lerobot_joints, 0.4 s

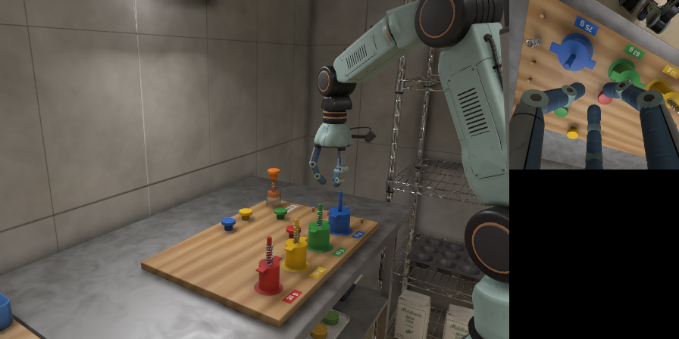R joints 24 7 100 5 64 -117, 397 -173 179, -1 0 -100, -1 100 0, 26, tips 0 -21 146, 18 10 146, -18 11 147. Torso joints 160. Base. Camera -92 721 477, 62 -74 -26, -76 -64 0
{"j1.pos": 24.3, "j2.pos": 6.7, "j3.pos": 99.9, "j4.pos": 5.1, "j5.pos": 64.0, "j6.pos": -117.0, "grip.pos": 18, "thumb_x.pos": 0.0, "thumb_y.pos": -21.2, "thumb_z.pos": 146.2, "index_x.pos": 18.2, "index_y.pos": 10.3, "index_z.pos": 146.4, "middle_x.pos": -18.2, "middle_y.pos": 10.5, "middle_z.pos": 146.6, "t1.pos": 159.8, "forward.pos": 0.0, "left.pos": 0.0, "turn_left.pos": 0.0}

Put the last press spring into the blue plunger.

{"j1.pos": 33.1, "j2.pos": 16.4, "j3.pos": 91.5, "j4.pos": 6.7, "j5.pos": 63.3, "j6.pos": -127.8, "grip.pos": 18, "thumb_x.pos": 0.0, "thumb_y.pos": -21.3, "thumb_z.pos": 146.2, "index_x.pos": 17.9, "index_y.pos": 10.0, "index_z.pos": 146.5, "middle_x.pos": -18.4, "middle_y.pos": 10.3, "middle_z.pos": 146.8, "t1.pos": 159.8, "forward.pos": -0.2, "left.pos": 0.2, "turn_left.pos": 0.0}
